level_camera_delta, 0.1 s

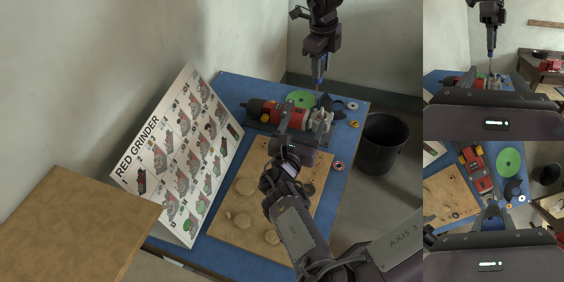R 220 675 816, 5 100 -4, 68 0 74, 33. L 154 706 658, 43 -1 90, 90 0 -43, 75. Base. Camera 898, -9 75 66, 99 12 0

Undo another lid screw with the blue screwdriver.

R500504501499441500468 L500500500
